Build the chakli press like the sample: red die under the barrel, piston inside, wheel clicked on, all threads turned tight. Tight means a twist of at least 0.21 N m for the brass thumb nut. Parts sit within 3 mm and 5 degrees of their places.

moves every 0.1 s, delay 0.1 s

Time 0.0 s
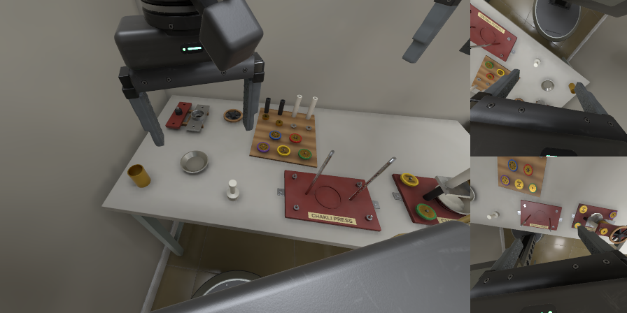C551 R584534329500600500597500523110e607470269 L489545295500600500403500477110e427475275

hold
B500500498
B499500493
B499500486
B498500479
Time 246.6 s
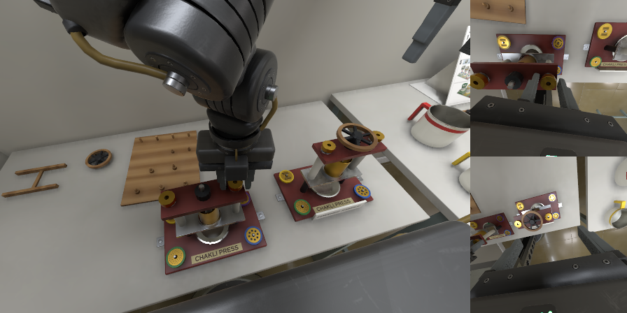C551 R584534329500600500597500523110e607471269 L499581296500600500599500513037e440487289

L500500499500442500500
L500500499500442501500
L500500500500442501500e500506505
L500500500500444500500
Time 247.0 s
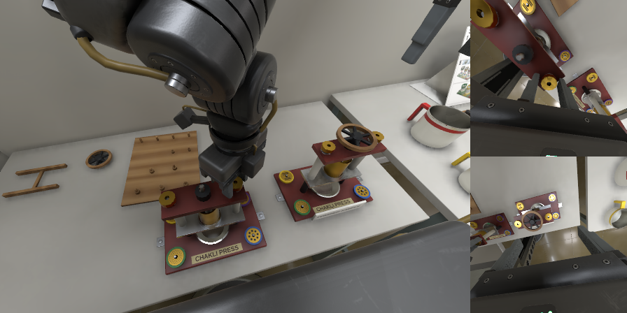C551 R584535329500600500597500523110e607471269 L499582296500600500554500584037e440490291

L500500500500443500500
L500500500500442500500e499506505
L500501500500451500482
L500500500500490500500
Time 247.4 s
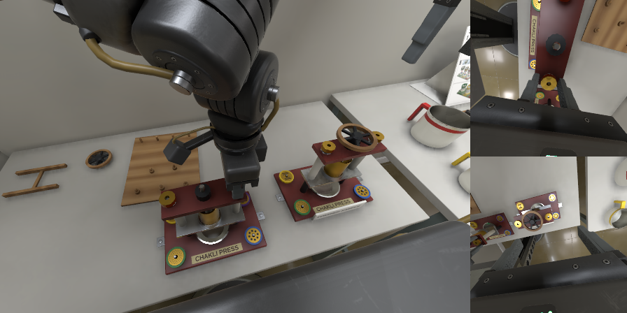C551 R584535329500600500597500523110e607471269 L499582296500600500473500596037e439492294

L500500500500531500500
L500500499500552500500e501492494
L500500499500557500500
L500499499500556500500
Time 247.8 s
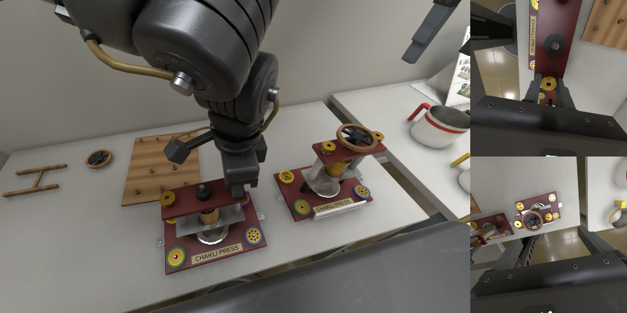C551 R584535329500600500597500523110e607471269 L499582296500600500496500600029e440492293

L500499500500556500500e501493493
L500499500500556500500
L500499500500556500500
L500499500500556500500e502492493
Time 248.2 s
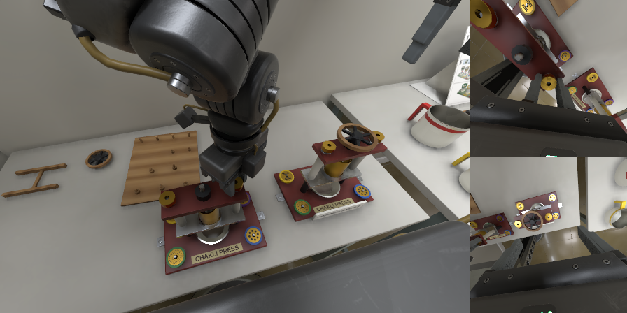C551 R584534329500600500597500523110e607471269 L499582296500600501571500570029e440489290

L500499500500556500500
L500499500500556500500
L500499500500556500500e502492493
L500500500500556500500
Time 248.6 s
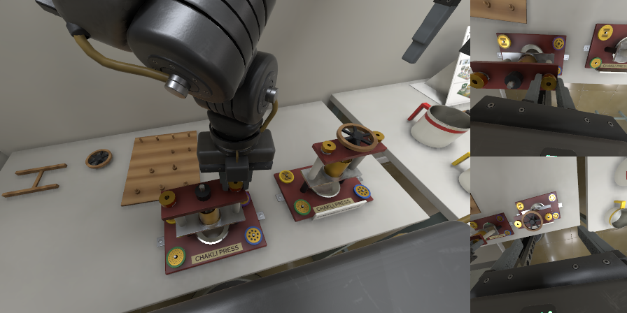C551 R584534329500600500597500523110e607471269 L499582296500600500600500494029e441486288

L500500500500556500500
L500499500500556500500e503493492
L500499500500557500500
L500499499500556500500
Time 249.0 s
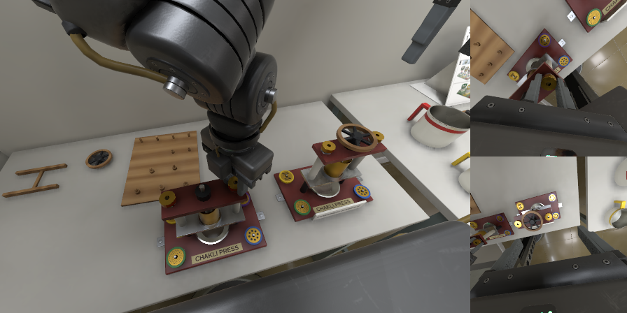C551 R584535329500600500597500523110e607471269 L499582296500600500563500422029e442483285

L500499499500556500500e504493492
L500499499500557500500
L500499499500556500500
L500499499500556500500e505493492
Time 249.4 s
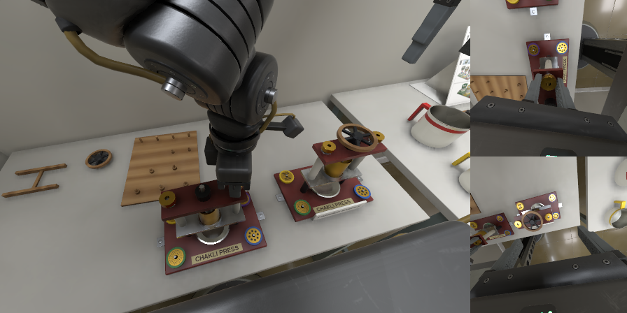C551 R584535329500600500597500523110e607471269 L499582296500600500484500401029e444480282

L500499499500552500500
L500499499500534500500
L500499499500513500500
hold
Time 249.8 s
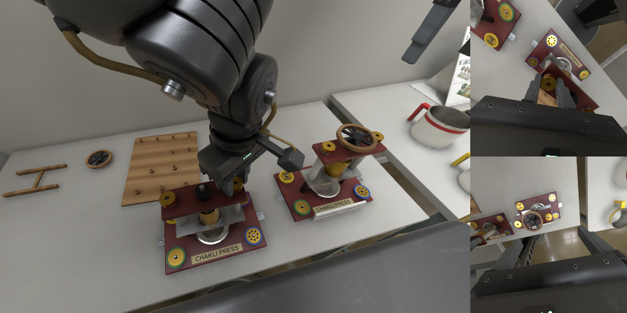C551 R584535329500600500597500523110e607471269 L499582296500600500426500433029e445478279

hold
hold
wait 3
L499498500500516500500
L499498500500528500500
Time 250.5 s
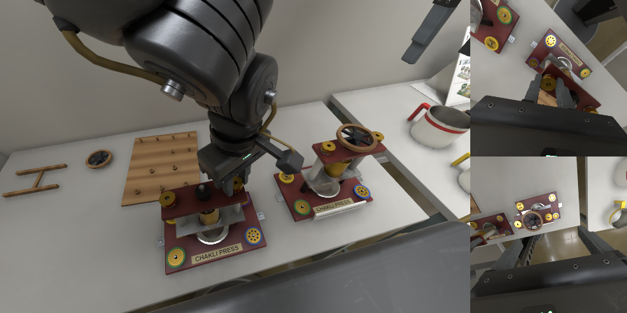C551 R584535329500600500597500523110e607471269 L499582296500600500424500434029e445478279

L499499499500521500500
L500499499
hold
hold
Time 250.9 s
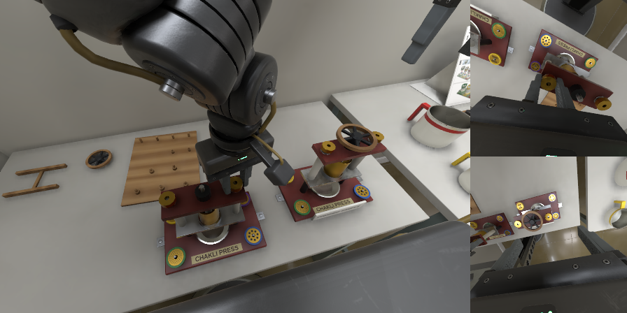C551 R584535329500600500597500523110e607471269 L499582296500600500410500457028e445478278

L499499499500515500500e503497495
L499499499500527500500
L499499499500519500500
L499499499500508500500
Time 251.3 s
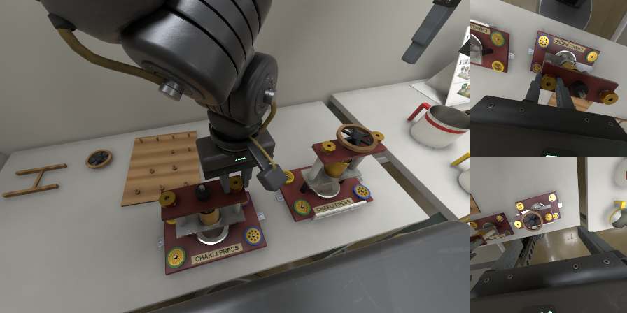C551 R584535329500600500597500523110e607471269 L499582296500600500403500475027e446477277

hold
hold
L499499499500517500500
L499499499500529500500
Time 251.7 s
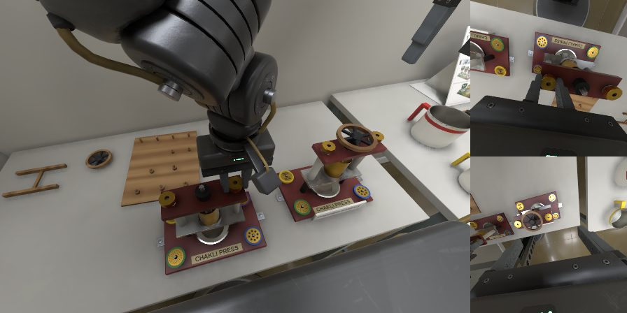C551 R584535329500600500597500523110e607471269 L499582296500600500402500480027e446477277

L499499499500522500500
hold
hold
L499499500500502500514
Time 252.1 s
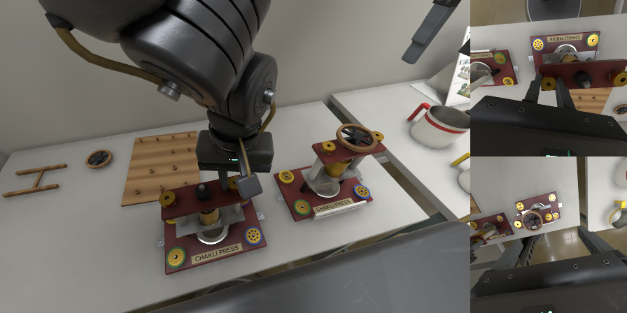C551 R584535329500600500597500523110e607471269 L499582296500600500400500506028e446476276

hold
hold
L500500500
L500499500
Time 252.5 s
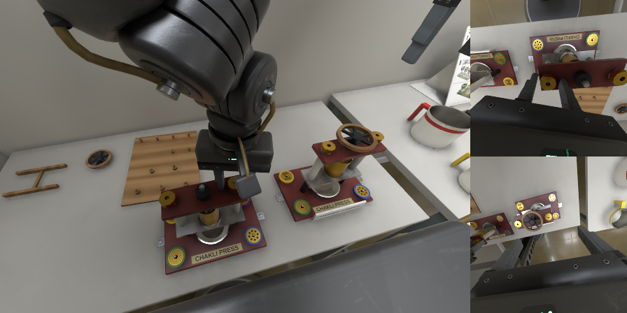C551 R584535329500600500597500523110e607471269 L499582296500600500400500507042e446476276

L500491500
L498482501
L486477506500495500500e486489486
L472476512500489500500
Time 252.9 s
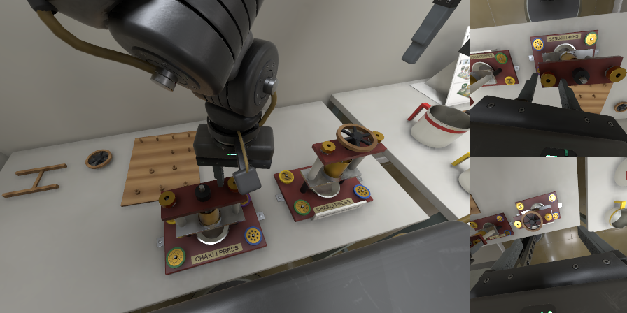C551 R584535329500600500597500523110e607471269 L498578296500600500400500508042e445474274

L460483518500485500500
L453493522500483500540
L450500523499482501540
L450503523499480501540
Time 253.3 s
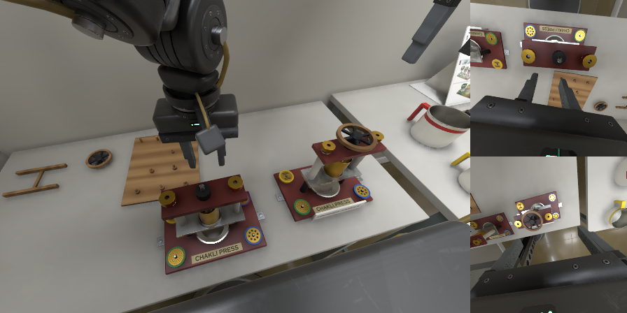C551 R584535329500600500597500523110e607471269 L483571303501600500401501487042e432471271

L452505522500479500540
L451506522501477500538
L451508523501476501500e474507502
L451509523500476501500e475510504
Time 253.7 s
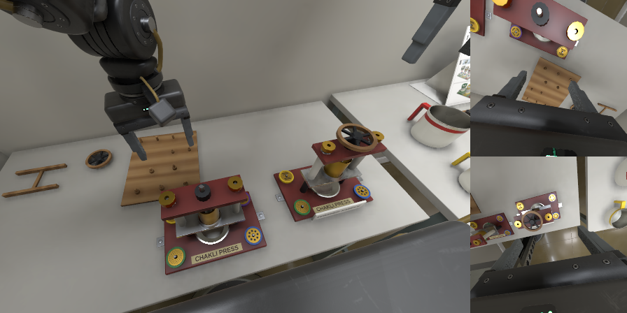C551 R584535329500600500597500523110e607471269 L462573313501600500410500457091e417474273

L452510522500476501500e468517509
L453512522500476500500e463523512
L452514522500475500500e464526512
L452514522500475501500e466529511
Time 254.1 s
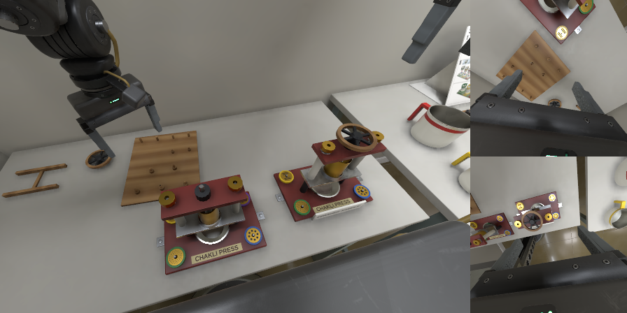C551 R584535329500600500597500523110e607471269 L441577323501600499431500428100e403482276

L452515522501475501500e470528510
L454516522501475501500e472528509
L454517522500475501500e476528509
L455518522500476500500e479530509
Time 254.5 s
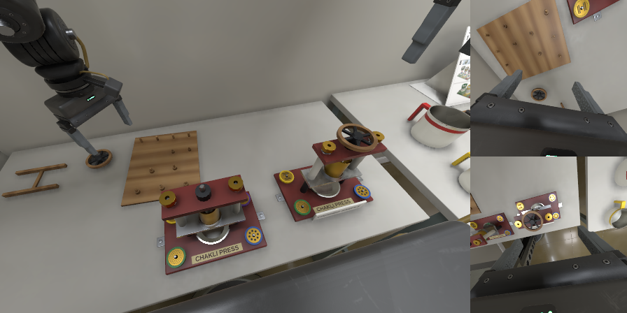C551 R584535329500600500597500523110e607471269 L421584333500600500463500407100e390494281

L454520522501476500500e482529509
L455522521501477501500
L456524520500478501500
L458527520500479501500
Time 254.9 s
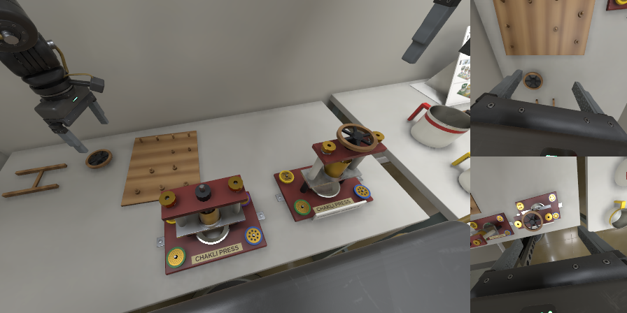C551 R584535329500600500597500523110e607471269 L404591341501600500494500400100e382506285

L461530520501481501500
L464533518501483500500e494535513
L471536514501485500500e495536513
L480535510501488501500e497531510
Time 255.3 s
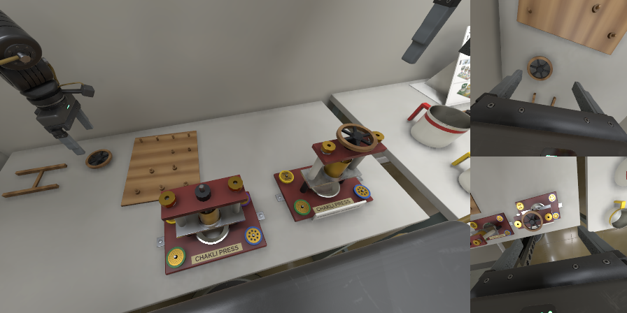C551 R584535329500600500597500523110e607471269 L384605350501600499527499404100e380519290

L490526507501492501500e500520507
L498514503501496500500
L501505501
hold
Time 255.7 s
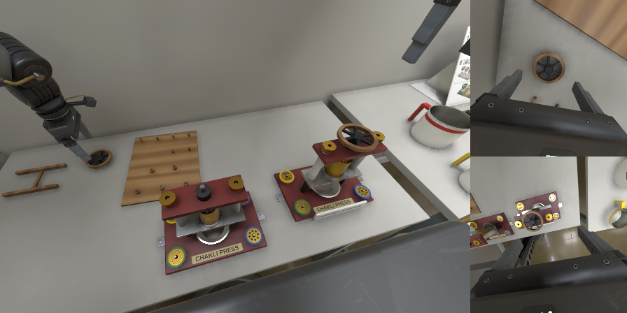C551 R584534329500600500597500523110e607471269 L378616353500600500540500408100e379528293

hold
hold
hold
hold
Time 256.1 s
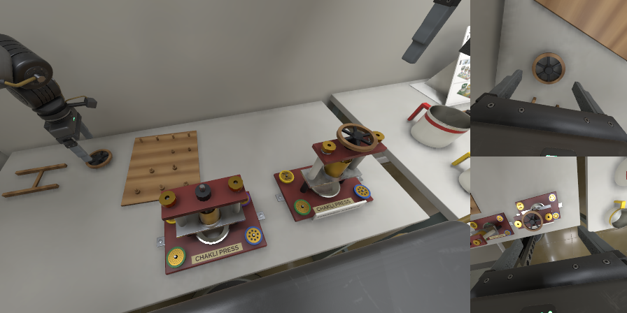C551 R584534329500600500597500523110e607471269 L378617353500600500540500408100e379528293

L501500500
hold
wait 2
L501510500
L501521500e499518505
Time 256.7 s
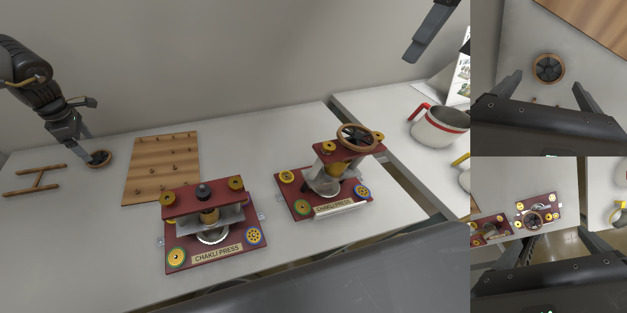C551 R584534329500600500597500523110e607471269 L378617353500600500540500408100e379528293

L500529500e498525505
L499531500
L499524500
L500514500
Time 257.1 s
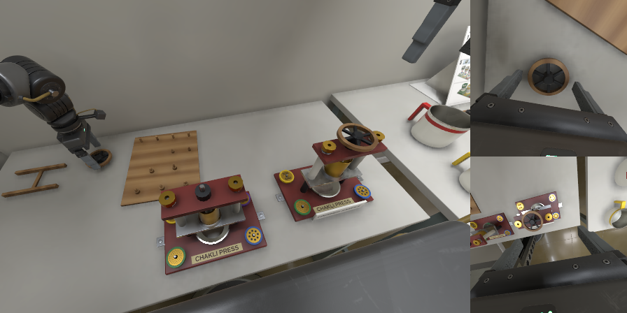C551 R584534329500600500597500523110e607471269 L379629353501600500539500408100e379537295

L501506500
hold
hold
L499500500500500500472
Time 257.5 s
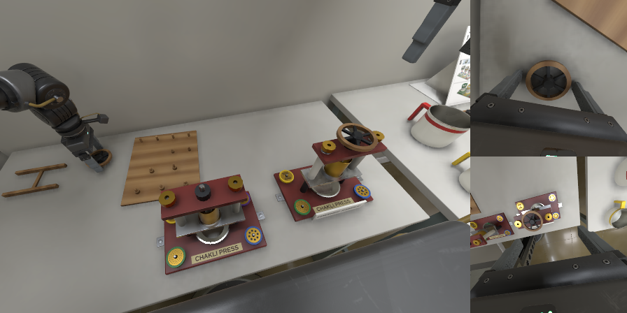C551 R584534329500600500597500523110e607471269 L379632354500600500539500408100e379539296

hold
L500499499
hold
hold
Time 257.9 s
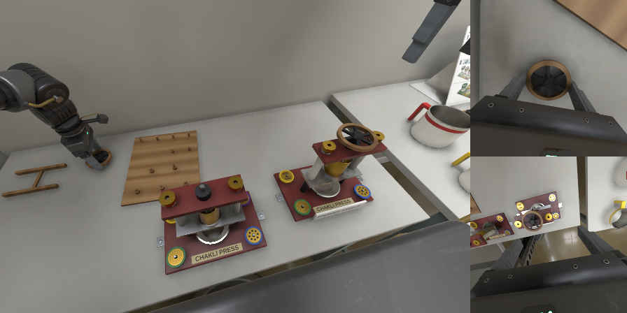C551 R584534329500600500597500523110e607471269 L379632353500600500539500408080e379539295

L500500500
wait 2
L500491500
L501480499
L505466497
L511456494
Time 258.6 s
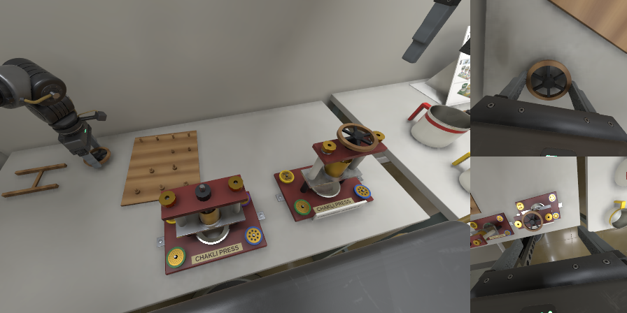C551 R584534329500600500597500523110e607470269 L379628353500600500539500408080e378537295

L519452489
L525455485
L531458483499500500500e500469488
L535462480e504467489
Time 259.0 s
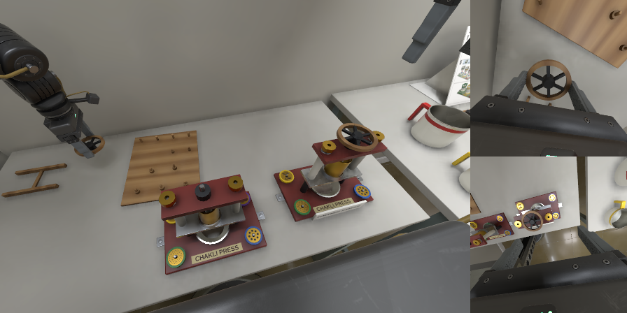C551 R584534329500600500597500523110e607470269 L386609349500600501539501408080e376524290

L538467478e506466488
L540469477e508467488
L541472476e508474490
L542474476e511474491
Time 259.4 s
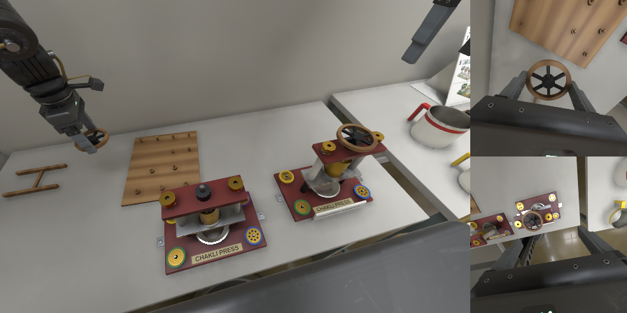C551 R584535329500600500597500523110e607471269 L402594340500600500540500408080e378510284

L544476475e514472491
L544478475e515476494
L545479474
L545480475
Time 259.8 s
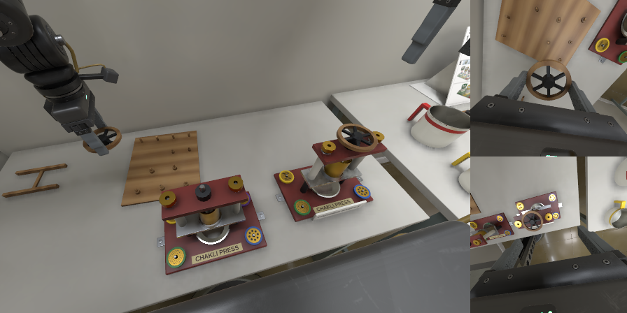C551 R584535329500600500597500523110e607471269 L418585331500600500540500408080e384499281

L546482475
L547483474
L547484473
L548485473
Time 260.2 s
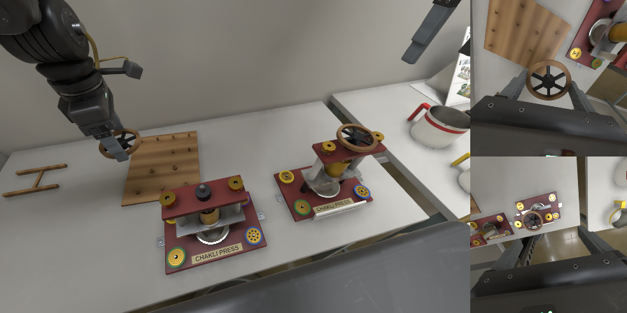C551 R584535329500600500597500523110e607471269 L439575318500600500540500408080e391492280

L548487473
L547489474e530486502
L547491473
L547492473
